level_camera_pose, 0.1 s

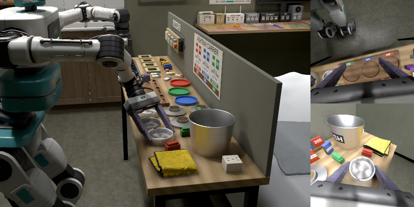R 17 581 1173, 48 64 -59, -78 1 -63, 95. L -150 477 1624, 0 100 0, -6 0 100, 128. Base. Camera 606, 0 36 93, 100 0 0
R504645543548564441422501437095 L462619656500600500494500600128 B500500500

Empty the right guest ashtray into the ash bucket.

R504646543549564441422501437085
